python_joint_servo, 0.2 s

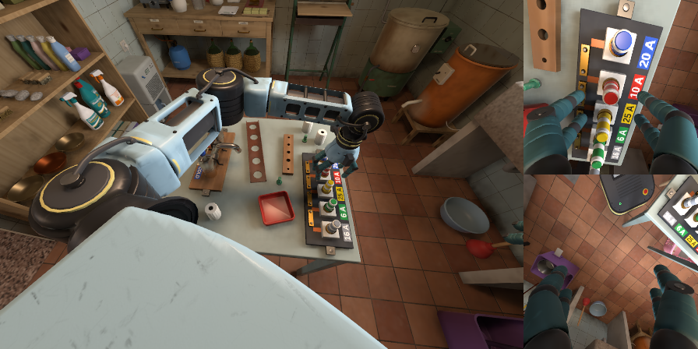R joints 112 76 -89 117 105 -107 -25, 388 -322 254, 0 0 -100, 38 93 0, 112, tips 19 -66 131, 19 66 131, -19 66 131, -19 -66 131. L joints 85 20 -92 85 -94 86 15, 493 40 77, 0 0 -100, 64 -77 0, 69, tips 18 43 131, 19 -43 131, -19 -42 131, -19 42 131. Torso joints 705. Base. Head 35 57. Camera 111 39 542, 44 31 -84, 57 -82 0
right.servo_j([1.959, 1.335, -1.558, 2.040, 1.834, -1.874, -0.439])
right.gripper.move(0.112)
right.move_thumb(0.019, -0.066, 0.131)
right.move_index(0.019, 0.066, 0.131)
right.move_middle(-0.019, 0.066, 0.131)
right.move_ring(-0.019, -0.066, 0.131)
left.servo_j([1.490, 0.348, -1.603, 1.475, -1.642, 1.505, 0.259])
left.gripper.move(0.069)
left.move_thumb(0.018, 0.043, 0.131)
left.move_index(0.019, -0.043, 0.131)
left.move_middle(-0.019, -0.042, 0.131)
left.move_ring(-0.019, 0.042, 0.131)
torso.move(0.705)
base.move(0.000, 0.000, 0.000)
head.move(0.610, 0.995)

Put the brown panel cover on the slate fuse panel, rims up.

left.servo_j([1.510, 0.378, -1.588, 1.498, -1.625, 1.527, 0.250])
left.gripper.move(0.070)
